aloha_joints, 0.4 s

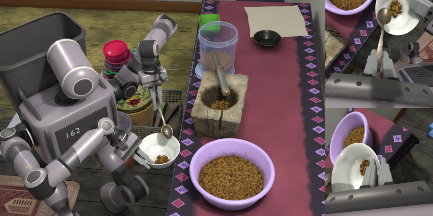R joints 99 6 -77 106 -123 82 101, 436 100 168, 63 40 -66, 15 -90 -40, 11. L joints -2 133 50 111 -39 95 32, 300 245 298, 21 -5 -98, -28 -96 -1, 13. Torso joints 118. Camera 1407 -470 1492, -61 40 -68, 59 80 -5
[-0.043, 2.316, 0.865, 1.929, -0.686, 1.653, 0.566, 0.14, 1.731, 0.107, -1.347, 1.851, -2.139, 1.438, 1.761, 0.11, 0.118]

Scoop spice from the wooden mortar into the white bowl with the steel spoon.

[-0.253, 2.239, 0.916, 1.946, -0.770, 1.516, 0.081, 0.00, 1.729, 0.111, -1.345, 1.856, -2.141, 1.435, 1.765, 0.00, 0.118]
